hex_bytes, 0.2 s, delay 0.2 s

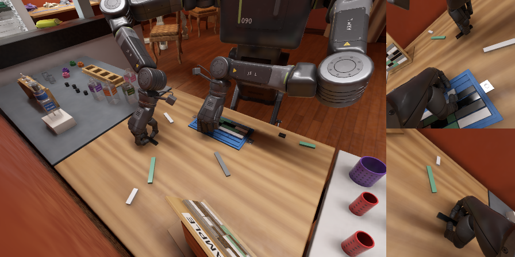R -190 490 484, 9 99 9, -67 13 -73, 2, tips 17 33 107, 19 58 108, 7 44 68, -10 40 60, -21 39 54. L 29 481 533, 10 98 18, 58 -20 79, 7, tips 18 -31 107, 18 -63 108, 6 -43 74, -10 -41 64, -21 -40 58. Base. Camera 490, -4 67 74, 100 6 0

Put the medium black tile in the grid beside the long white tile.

8207C8786800800800FFF8008008008008008008008008008008008008008008007C182B78D800800800E6E80080080080080080080080080080181581180A80E811800800800
